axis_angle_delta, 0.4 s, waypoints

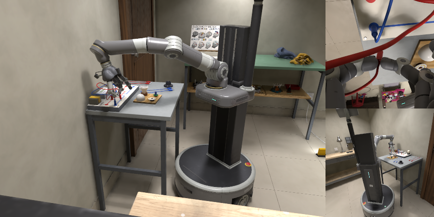R 643 -217 900, -26 16 -95, -80 -59 12, 3, tips 0 -16 159, 30 95 176, 0 11 160, -30 95 176. Base. Camera 1254 1045 1396, -54 -74 -39, -80 59 -1

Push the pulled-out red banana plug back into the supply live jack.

position: 2.1 -2.1 3.7; rotation: -0.07 -0.23 -0.97 13.5; gripper: 0.0; thumb: 0.0 1.6 -1.0; index: 0.0 0.1 0.0; middle: 0.0 -2.2 -1.4; ring: 0.0 0.0 0.0
base: 0.0 0.0 0.0
